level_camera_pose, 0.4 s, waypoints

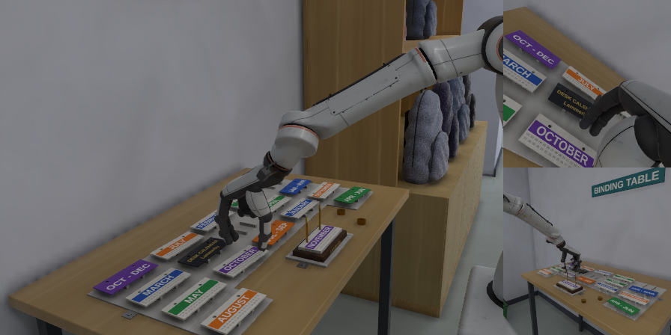R -36 486 1001, 0 100 0, -82 1 57, 64, tips 21 24 177, 34 109 178, 9 109 178, -14 57 94, -30 56 84. Base. Camera 542, -1 30 95, 100 5 0
R491621500500600500418501557064t500500500i500500500m500500500r500500500l500500500 B500500500

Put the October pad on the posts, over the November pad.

R491630500500600500418500557064
